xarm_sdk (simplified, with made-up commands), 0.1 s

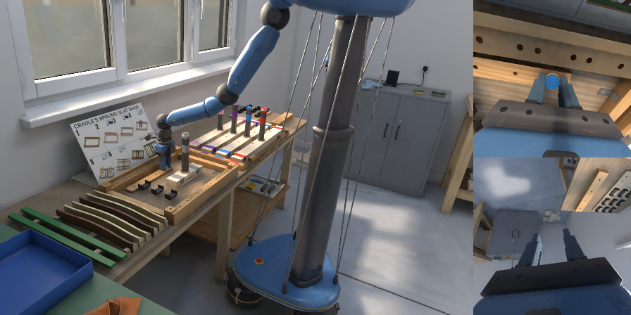R 386 -473 402, 44 -38 -81, 65 76 0, 44. L 366 552 16, 0 0 -100, 50 -87 0, 28. Base. Camera -1101 1129 790, 76 -51 -41, -53 -85 7
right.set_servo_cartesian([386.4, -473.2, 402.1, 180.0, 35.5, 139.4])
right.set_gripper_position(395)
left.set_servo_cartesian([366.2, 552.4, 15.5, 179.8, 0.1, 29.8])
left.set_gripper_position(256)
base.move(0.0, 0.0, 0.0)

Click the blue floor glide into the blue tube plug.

right.set_servo_cartesian([386.6, -473.2, 402.1, 180.0, 35.5, 139.4])
left.set_servo_cartesian([365.5, 551.2, 28.2, 179.8, 0.1, 29.3])
left.set_gripper_position(0)
base.move(-0.1, 0.1, 0.0)
